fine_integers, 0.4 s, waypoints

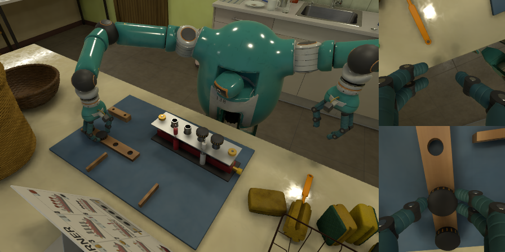R 449 -444 42, 0 1 -100, 95 -32 0, 37, tips 0 -28 146, 12 26 147, -12 27 148. L 318 313 190, -1 0 -100, -64 -77 1, 37, tips 0 28 146, 12 -27 147, -12 -26 146. Base. Camera 970 66 683, -71 -21 -67, -31 95 2
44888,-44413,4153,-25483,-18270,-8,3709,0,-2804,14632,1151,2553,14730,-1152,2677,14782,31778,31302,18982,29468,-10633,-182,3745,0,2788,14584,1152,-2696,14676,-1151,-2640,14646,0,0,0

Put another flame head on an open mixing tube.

44874,-44433,4447,-25454,-18397,-73,2179,0,-1704,14232,1151,1802,14428,-1152,1704,14463,31779,31271,18979,29451,-10759,-254,3785,0,2784,14590,1151,-2743,14598,-1151,-2702,14695,0,18,-4
